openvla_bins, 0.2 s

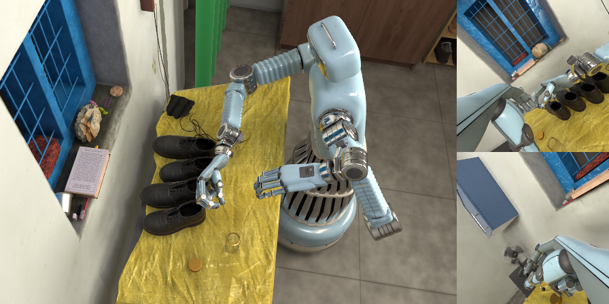R -31 157 1398, 51 84 -19, -83 41 -39, 4, tips 16 80 126, 26 101 127, 7 101 127, -10 64 58, -22 62 51. L 157 106 1314, -7 54 84, 100 7 4, 108, tips 16 -23 126, 25 -155 127, 7 -155 127, -11 -156 122, -28 -156 103. Camera 2195, 7 -54 -84

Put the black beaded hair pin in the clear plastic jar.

148 151 125 112 138 110 0 128 128 128 128 128 128 128 128 128 128 129 127 128 128 128 128 128 128 128 128 128 255 128 128 128 128 128 128 128 128 128 128 128 128 128 128 128
